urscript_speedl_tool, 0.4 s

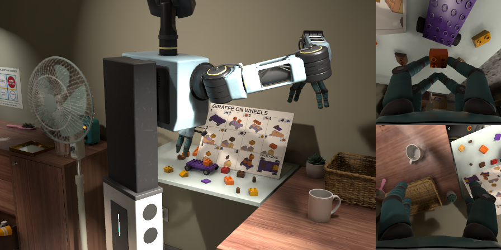R 436 333 1567, 0 100 0, -64 0 77, 112, tips 19 -66 131, 19 66 131, -19 66 131, -19 -66 131. L -26 641 1922, -23 97 5, -21 0 -98, 25, tips 18 20 130, 19 -20 131, -19 -5 130, -19 5 130. Base. Camera 721, 0 26 97, 100 0 0

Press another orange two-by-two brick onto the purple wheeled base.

speedl(in_tool([-0.001, -0.002, 0.001, 0.00, 0.00, 0.00]), a=5) # right
rq_move(0) # right
set_thumb([0.000, 0.000, 0.000]) # right
set_index([0.000, 0.000, 0.000]) # right
set_middle([0.000, 0.000, 0.000]) # right
set_ring([0.000, 0.000, 0.000]) # right
speedl(in_tool([0.075, -0.005, -0.022, 0.13, 0.00, 0.53]), a=5) # left
rq_move(232) # left
set_thumb([0.000, 0.000, 0.000]) # left
set_index([0.000, 0.000, 0.000]) # left
set_middle([0.000, 0.000, 0.000]) # left
set_ring([0.000, 0.000, 0.000]) # left
set_base([0.000, 0.000, 0.000])
